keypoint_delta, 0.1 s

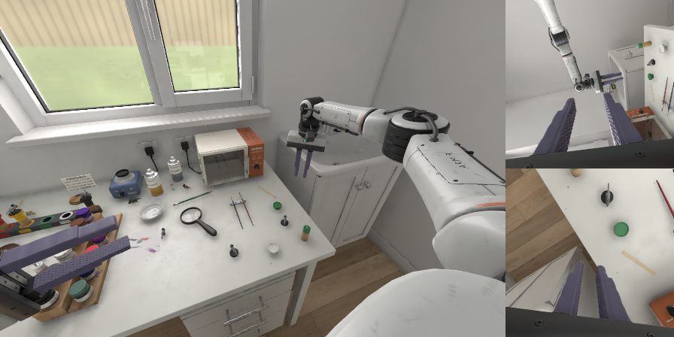R 191 432 606, 0 100 0, -94 0 34, 22. L -226 263 193, 82 0 58, -5 100 7, 46. Base. Head -35 34. Camera 580, 0 56 83, 100 0 0

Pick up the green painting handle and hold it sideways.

R499500500500500500500500500 L499500500500501499500501499 B497500467
